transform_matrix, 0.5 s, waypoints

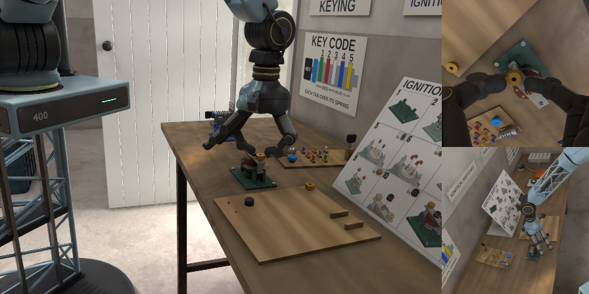R 592 201 80, -1 0 -100, -100 -7 1, 22, tips 0 -24 158, 30 122 159, 0 21 161, -30 119 162. Camera 887 -555 376, -44 83 -33, 88 48 3
matrix: 0.075 -0.997 -0.006 0.592 -0.997 -0.075 -0.003 0.201 0.003 0.006 -1.000 0.080; gripper: 0.022; thumb: 0.000 -0.024 0.158; index: 0.030 0.122 0.159; middle: 0.000 0.021 0.161; ring: -0.030 0.119 0.162

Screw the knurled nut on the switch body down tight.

matrix: 0.064 -0.998 -0.006 0.593 -0.998 -0.064 -0.001 0.201 0.001 0.006 -1.000 0.079; gripper: 0.014; thumb: 0.000 -0.019 0.158; index: 0.030 0.125 0.157; middle: 0.000 0.015 0.161; ring: -0.030 0.124 0.157
